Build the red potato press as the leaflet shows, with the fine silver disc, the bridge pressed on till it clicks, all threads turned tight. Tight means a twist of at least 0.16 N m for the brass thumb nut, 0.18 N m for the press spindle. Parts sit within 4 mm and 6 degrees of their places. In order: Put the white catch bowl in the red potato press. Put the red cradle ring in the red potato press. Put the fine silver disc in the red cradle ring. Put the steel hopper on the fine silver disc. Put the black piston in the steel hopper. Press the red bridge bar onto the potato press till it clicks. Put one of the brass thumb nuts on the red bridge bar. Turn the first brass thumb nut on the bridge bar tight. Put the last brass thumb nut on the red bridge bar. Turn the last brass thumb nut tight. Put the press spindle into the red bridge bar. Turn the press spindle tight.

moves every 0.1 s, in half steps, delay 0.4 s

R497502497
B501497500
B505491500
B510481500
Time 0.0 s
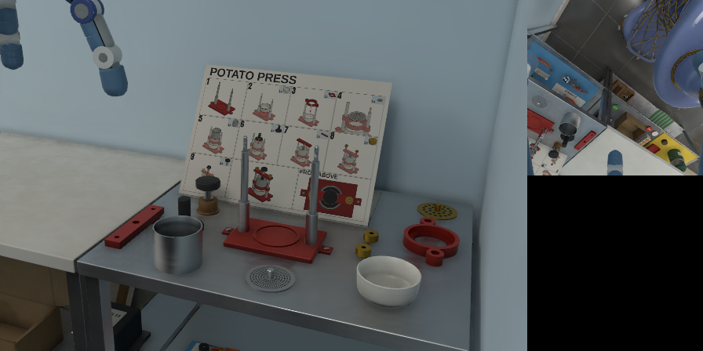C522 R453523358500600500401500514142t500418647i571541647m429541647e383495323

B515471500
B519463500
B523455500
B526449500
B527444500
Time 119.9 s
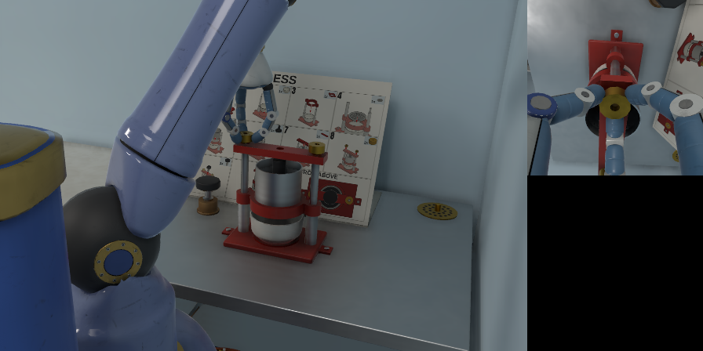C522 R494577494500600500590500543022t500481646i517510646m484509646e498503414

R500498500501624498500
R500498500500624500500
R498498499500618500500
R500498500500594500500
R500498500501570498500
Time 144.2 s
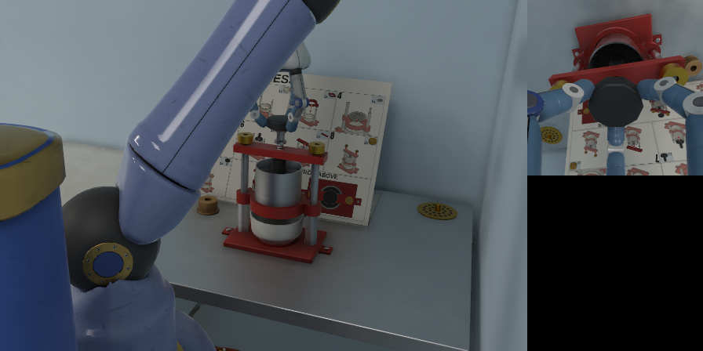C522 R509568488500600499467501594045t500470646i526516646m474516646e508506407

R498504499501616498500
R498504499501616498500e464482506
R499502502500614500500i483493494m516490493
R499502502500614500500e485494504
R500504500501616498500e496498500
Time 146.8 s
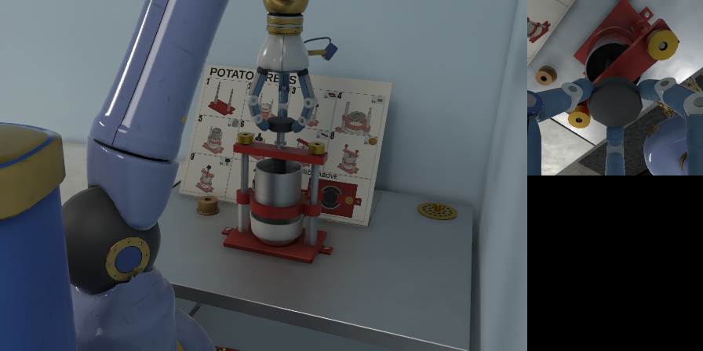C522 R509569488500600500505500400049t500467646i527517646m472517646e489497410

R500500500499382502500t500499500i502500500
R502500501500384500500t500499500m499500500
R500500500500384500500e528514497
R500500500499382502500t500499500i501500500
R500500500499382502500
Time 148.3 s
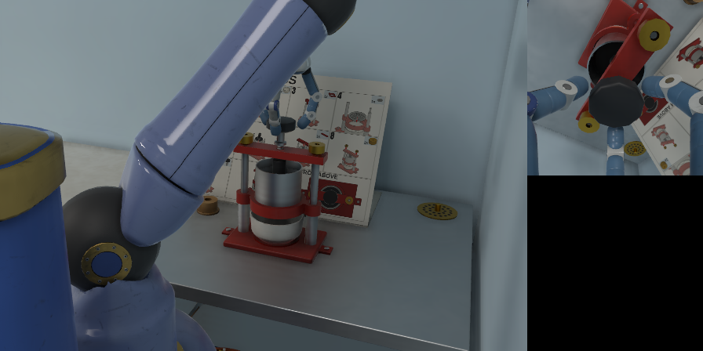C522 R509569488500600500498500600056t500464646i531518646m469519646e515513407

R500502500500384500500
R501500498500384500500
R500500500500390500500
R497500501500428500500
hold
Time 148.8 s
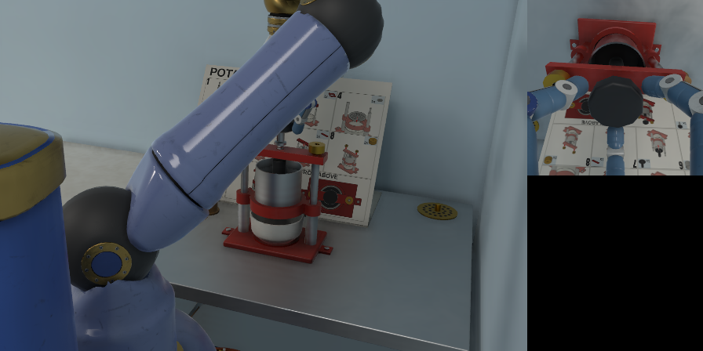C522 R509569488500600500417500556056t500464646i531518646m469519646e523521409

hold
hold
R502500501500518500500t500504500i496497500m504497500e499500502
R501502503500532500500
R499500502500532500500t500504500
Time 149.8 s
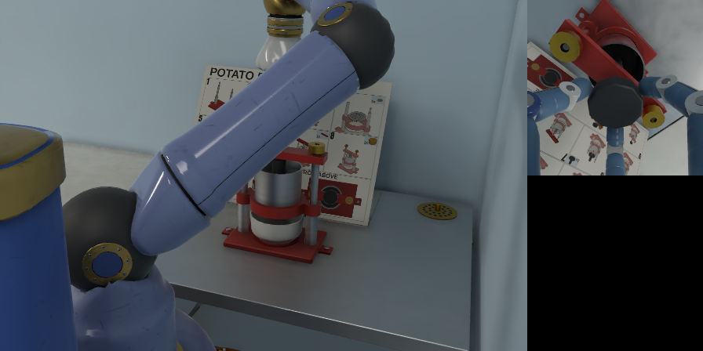C522 R509569489500600500401500517049t500468646i529516647m473516646e525524411

R501500498500614500500t500514495i483489493m515489493e477468492
R500498500501616498500m515489493
R500498500501616498500
R498498499500616500500
R498498499502618501500
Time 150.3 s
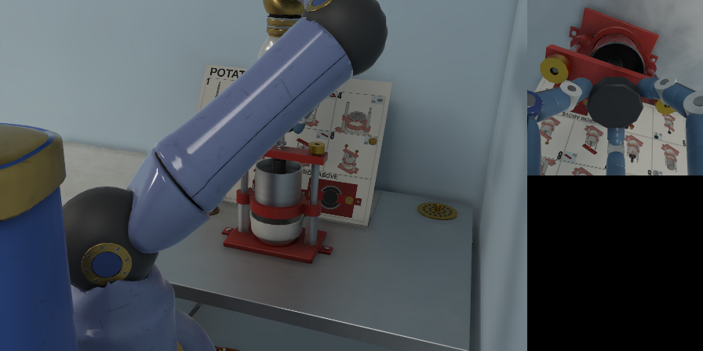C522 R509570489500600500433500575046t500469646i527516646m474516646e520518409

R498498499503618499500
R498498499501616498500
R498498499500616500500
R498498499500618500500
R498498499501618498500
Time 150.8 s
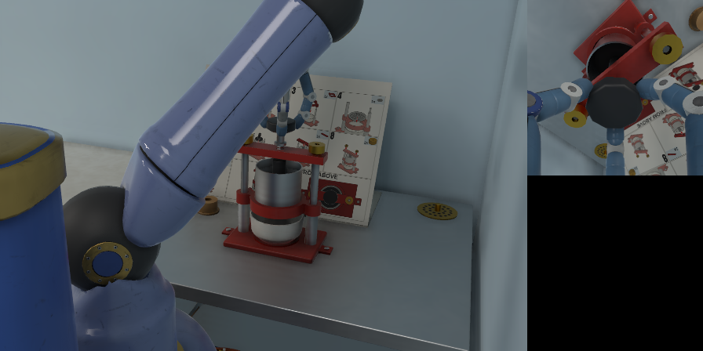C522 R509570489500600500522500597045t500468646i526515646m474515646e512509407

R497498501501616498500
R497498501501616498500
R497498501501616498500i486489494m515489494
R497498501501616498500
R497498501501616498500
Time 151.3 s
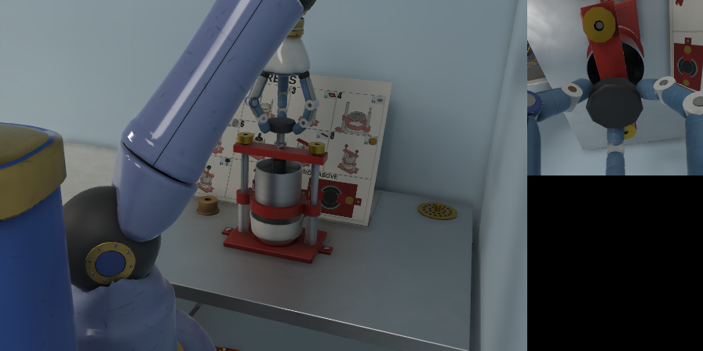C522 R509570489500600500598500518045t500469646i526516646m474516646e503503408

R499498502501618498500
R499500502501618498500e486494502
R499500502500612500500
R499498502500586500500
R499498502501560498500
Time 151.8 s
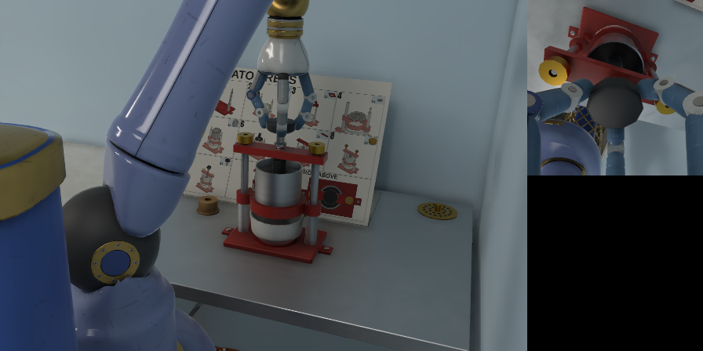C522 R509570488500600500565500424045t500469646i526516646m474516646e495500409

R499500502501546498500i486488494m514487493e475492506
R499500502500540500500e452488514
R500498500500526500500e457488514
hold
hold
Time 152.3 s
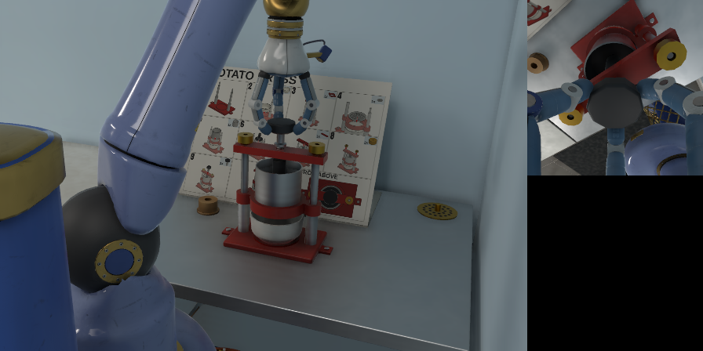C522 R509570488500600500502500400045t500469646i527516646m474516646e492498410

hold
R502498501500494500500t500509497i491492496m509492496
R502496501500486500500t500502499i498498499m502498499
R502498501500472500500t500499500i501500500m500501500e518506495
R499500502500454500500t500499500i502500500m499501500e533510491
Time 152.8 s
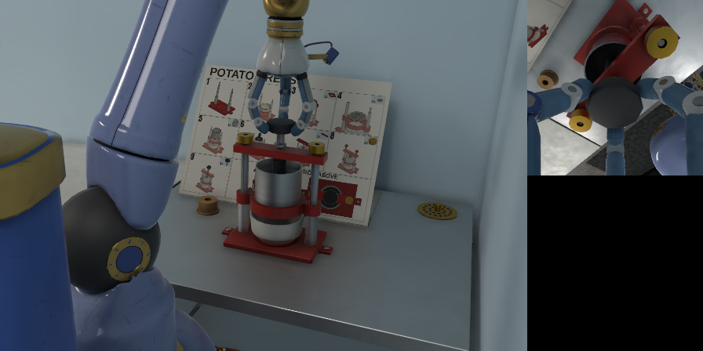C522 R509570488500600500486500401045t500469646i527515646m474515646e486497411

R500500500500426500500t500498500i502500500m499501500e544514489
R500500500500398500500t500497500i502500500m499501500
R500500500499386502500i502501500m498501500
R500500500499384502500t500499500
R502500501499382502500i502501500m498501500e527512494
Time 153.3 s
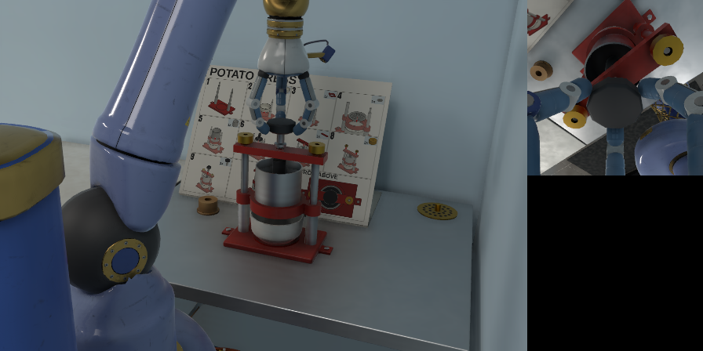C522 R509570489500600500512500401050t500467646i529517647m472516647e492498410

R503500499500382500500i501501500
R500500500500382500500t500499501
R500500500499384502500m499501500
R500500500499384502500
R500500500499382502500
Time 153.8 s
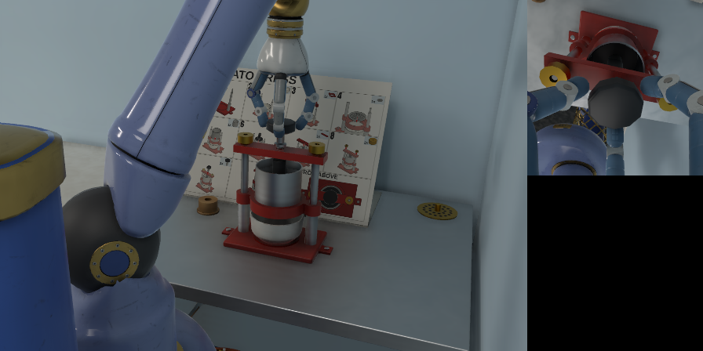C522 R509570489500600500591500459055t500465646i531517647m470518647e500502408

R498500499500382500500
R500500500500384500500
R500500500500384500500
R500500500499384502500e524522504
R500500500499382502500
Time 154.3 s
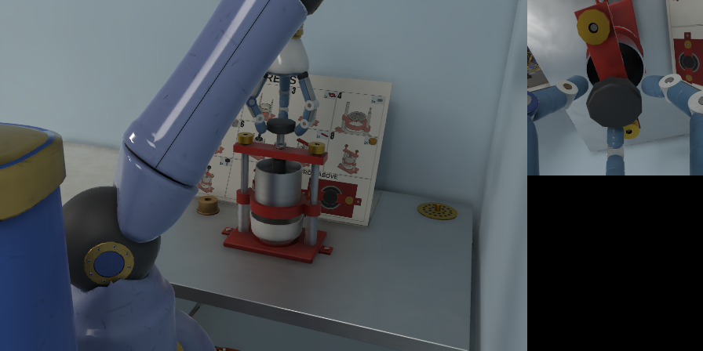C522 R509570489500600500580500560057t500464647i531518647m469518647e510508407

R500500500500382500500
R500502500500384500500
R500500500498384499500
R499500502498382499500
R500500500500382500500
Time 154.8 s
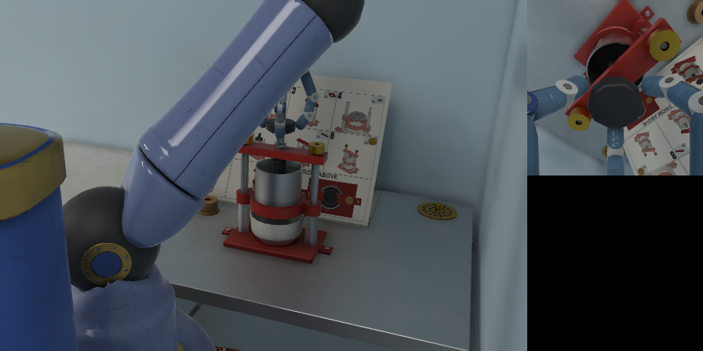C522 R509570489500600500477500597057t500464647i531518647m469519647e517514407

R500500500500382500500
R500500500500390500500e523536512
R499500502500430500500
R500500500
hold
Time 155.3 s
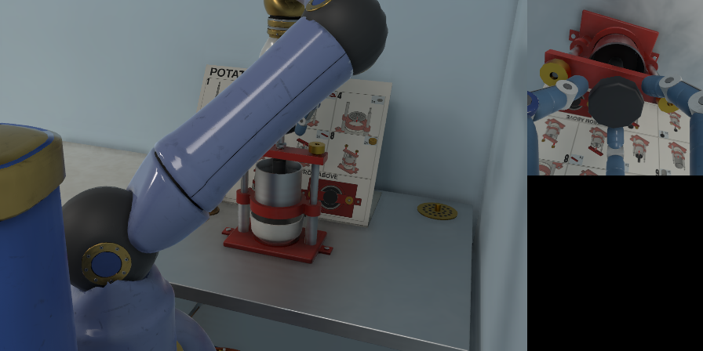C522 R509570488500600500404500527057t500464647i531518647m469519647e524523410

hold
R499502502500516500500t500504500i497498500m502498500
R497502501498532499500t500506500i495497500m504497500
R497500501498532499500t500506500m504497500
R500498500500524500500t500503500i495497500m504497500
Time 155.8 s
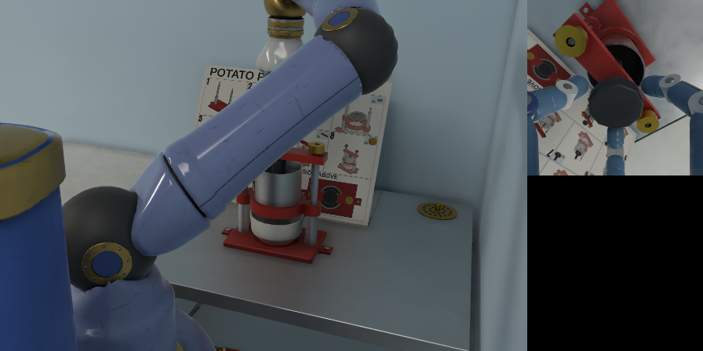C522 R509570489500600500400500497057t500464647i531518647m469519647e526526411

R500498500502524501500t500501499i499500500m504498500
R498500499500538500500m505498500
R498500499501568498500t500506498i494497498m504498498e489482495
R500500500501598498500t500512497i487493496m510494496
R501500498500614500500t500517495i482490493m514489493
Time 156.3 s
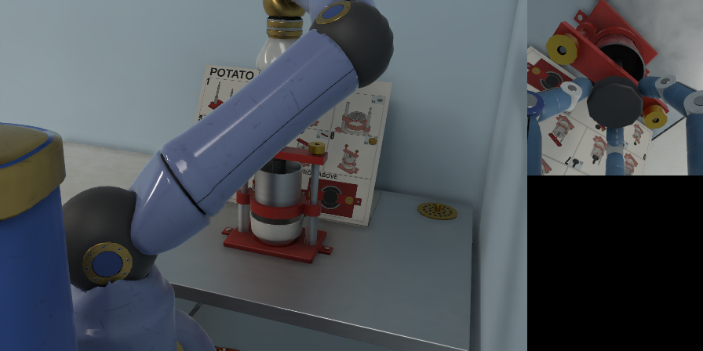C522 R509570489500600500402500521049t500467647i529516647m473516647e525524410

R500498500500618500500t500517495i482489493m515489493
R498498499500616500500m515488493
R498500499503616499500
R498500499503618499500t500515495i484489493
R498498499500618500500m516489493
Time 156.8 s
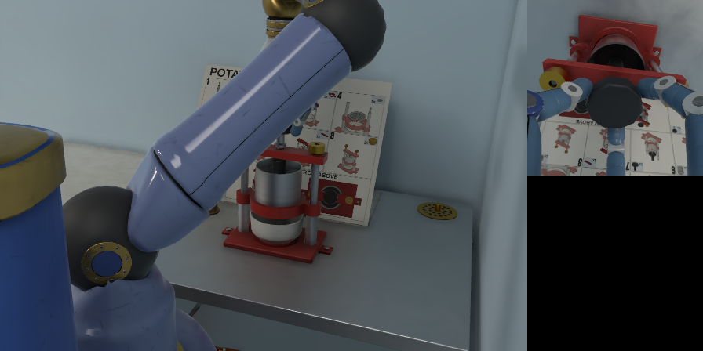C522 R509570489500600499441501581046t500469647i527516647m474516646e519517409

R500498500500616500500
R498500499501616498500
R498500499501616498500
R497498501501616498500
R497498501501618498500
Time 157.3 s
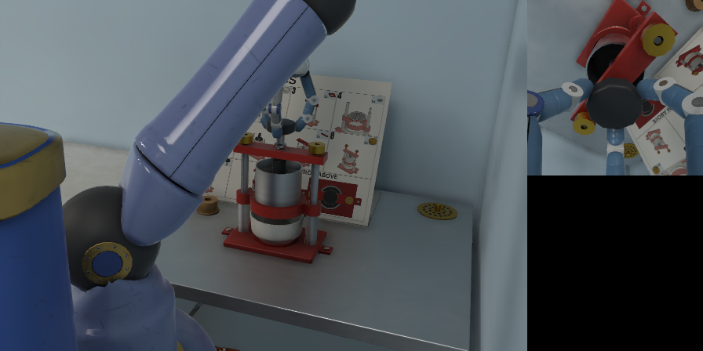C522 R509570489500600499551501586045t500469647i526516647m474516646e510508408

R497500501501618498500i485487493m516487493
R497500501501616498500
R497500501501616498500
R497500501501618498500
R497500501501618498500
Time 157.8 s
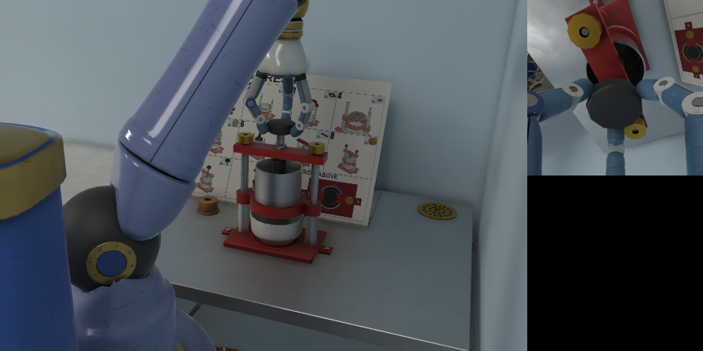C522 R509571489500600499600500508045t500469647i526516647m474516646e501502408

R497500501501616498500e486494502
R497500501500612500500
R497500501500588500500
R497500501501560498500
R497500501501546498500e474492508
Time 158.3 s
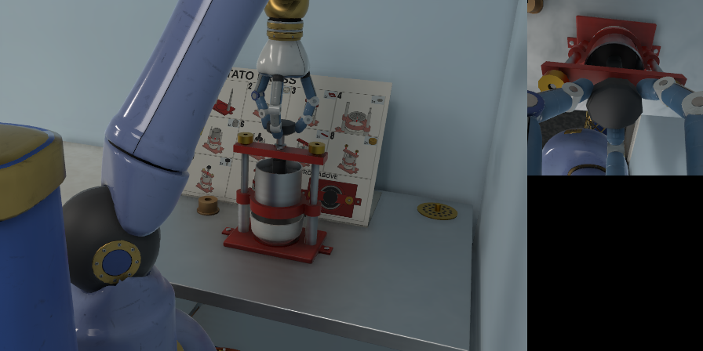C522 R509571489500600500547500412045t500469647i527516647m474516647e495499409

R497500501500540500500e453488516
R499500502500526500500m514486493e456490515
R500498500
hold
hold
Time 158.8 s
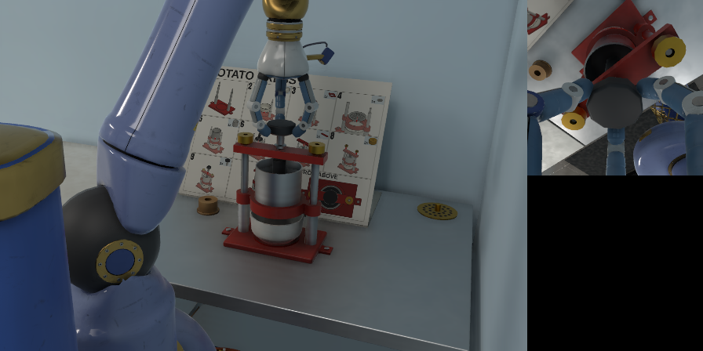C522 R509571488500600500494500400045t500469647i527515647m475516646e489497410

R499498502498494499500t500513496i485489494m513489494
R499498502498486499500t500506499i493495498m506494498
R500498500499472502500t500499500i501500500m500501500e520504496
R500500500499454502500i501500500m499500500e535508490
R500500500500422500500t500498500i501500500m499501500e545514487
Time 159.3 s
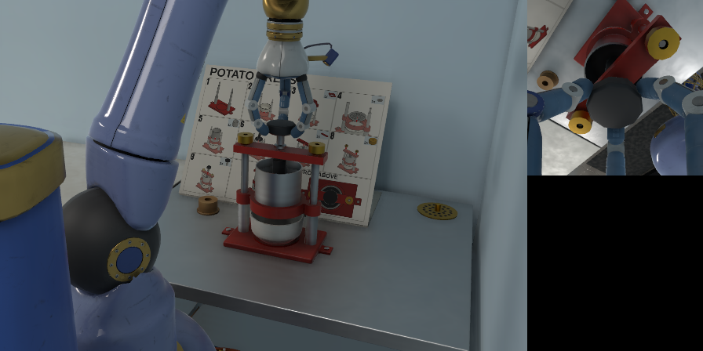C522 R509571488500600500487500401046t500469647i527515647m475516646e486497411

R500500500500394500500t500498500i502500500m499501500
R500500500499378502500t500496500i503501500m498502500
R500500500499376502500i503502499m496502499
R500500500499376502500
R501500498500376500500e529512493
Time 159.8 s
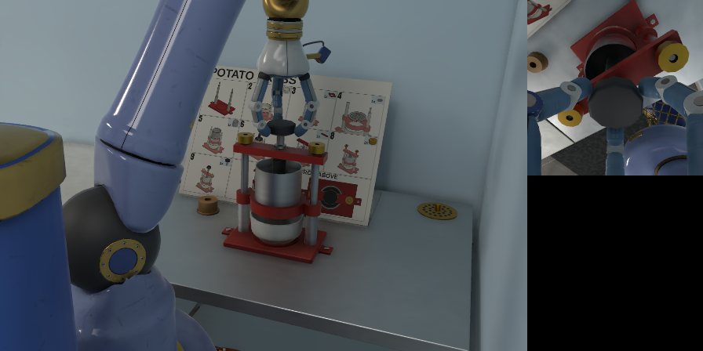C522 R509571489500600500531500405050t500467647i529517647m472517647e494499409

R502500501502376501500m499500500
R500500500499376502500
R502500501499378502500i499500500
R502500501500378500500
R500500500500376500500
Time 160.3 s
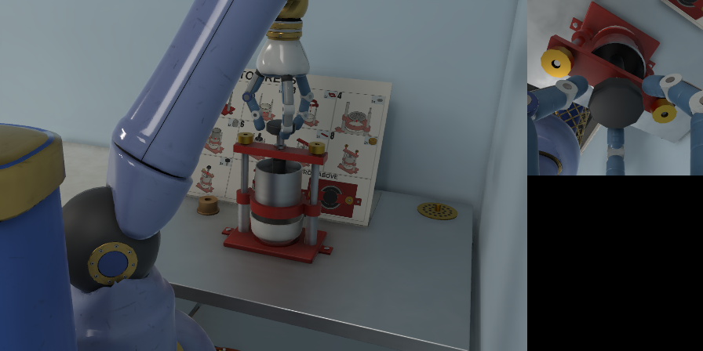C522 R509571489500600500600500498058t500463647i532519646m469519646e502503407

R498500499500376500500
R500500500499376502500e527524503
R500500500498378499500
R499500502498376499500
R500502500500376500500
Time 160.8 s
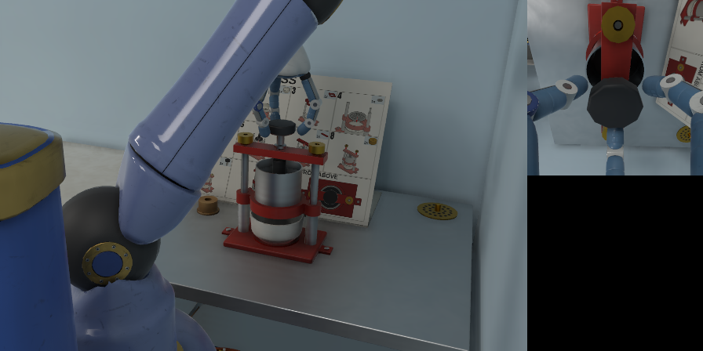C522 R509571489500600500556500583057t500463647i531519646m469518646e513510407

R500502500499376502500
R500500500500376500500
R499500502500378500500
R500500500500378500500
R500500500498376499500e524540515
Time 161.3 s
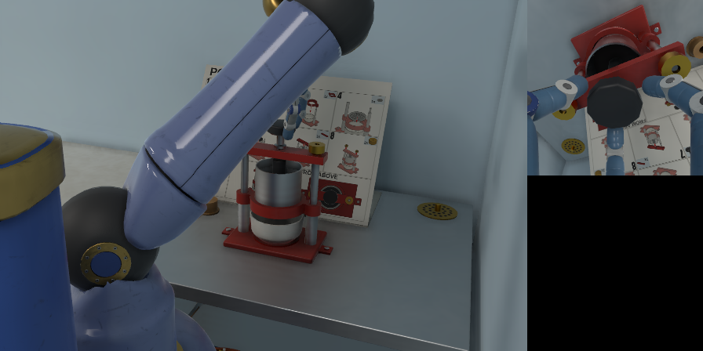C522 R509571489500600501450499586057t500463647i531519646m469518646e521518408

R500500500498376499500e515528511
R500500500500376500500e506514505
R501500498500384500500e499498497
R501500498500426500500
R500500500500472500500
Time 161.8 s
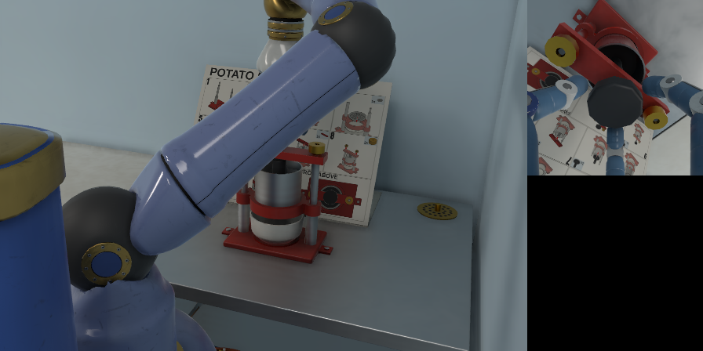C522 R509571489500600500400500493057t500463647i531519646m469518646e526527411

hold
hold
R500498500501518498500t500504499i498498500m502499500
R499498502501532498500t500506499i496497500m504498500
R497498501501530498500
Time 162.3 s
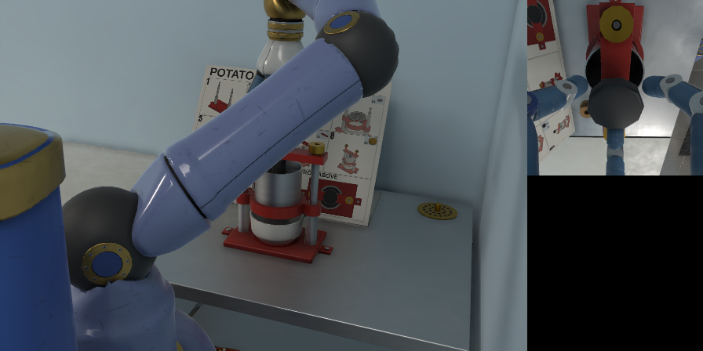C522 R509571489500600500426499433057t500463647i531519646m469518646e527527411

R497500501500522500500t500505500i496498500m504498500
R500500500500526500500t500499500i500501500m504498500
R500500500500540500500i500501500m503498500
R500500500500572500500t500501500i498499500m500499500
R500500500502602501500t500508498i491495497m505496498
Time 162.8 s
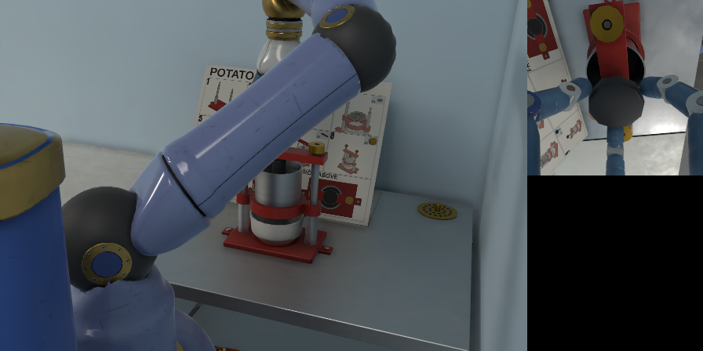C522 R509571489501600500415501447050t500468646i529517647m472517646e525525411

R501498498502618501500t500513497i485491495m511493496
R499498497500622500500t500515495i482490493m516490493
R498498499500622500500
R498498499500622500500
R498498499503622499500i485490494m515492494
